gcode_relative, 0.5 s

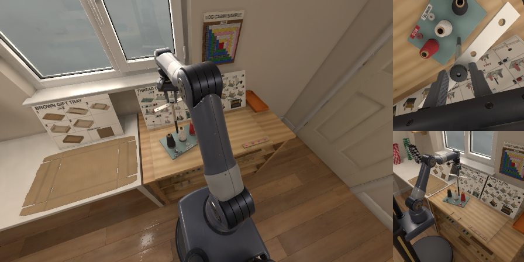R 621 80 1068, 0 0 -100, 26 97 0, 34. Base. Camera 14 131 1533, 60 -19 -78, -31 -95 0

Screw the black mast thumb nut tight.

G91 G1 X0.4 Y-0.2 Z0.2 A0.4 B0.0 C2.4 S20.0
